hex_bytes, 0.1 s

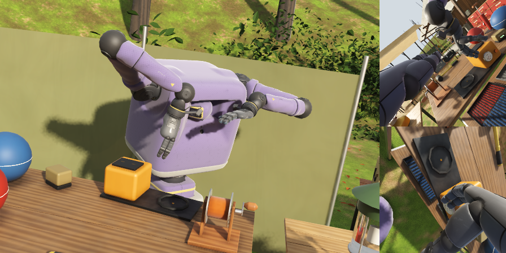R -33 457 1391, -28 79 54, -14 52 -84, 83, tips 17 -11 104, 26 92 107, 7 92 107. L 203 412 1472, -25 89 -38, 49 46 74, 26, tips 51 -88 63, 26 -130 84, 7 -130 84. Camera 617, 3 27 96, 99 -12 0

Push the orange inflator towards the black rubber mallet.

80782782F800800800000800800800800800800800800800800801800800800800B0A800800800800800800800800800
